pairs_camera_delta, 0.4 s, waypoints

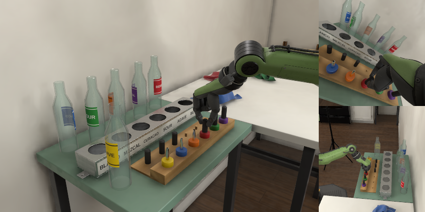R 131 44 778, 1 92 38, -69 -27 67, 4, tips 15 33 124, 16 60 125, 7 45 63, -10 43 56. Base. Camera 1237, -1 -92 -38

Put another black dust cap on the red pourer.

position x=+0 y=-10 z=-4 rotation rx=+0.0 ry=+1.0 rz=+0.4 grip=+11 thumb thumb_x=+0 thumb_y=-9 thumb_z=+0 index index_x=-1 index_y=+10 index_z=+0 middle middle_x=+0 middle_y=-1 middle_z=+1 ring ring_x=+0 ring_y=-1 ring_z=+2 | base forward=+0 left=+0 turn_left=+0.0
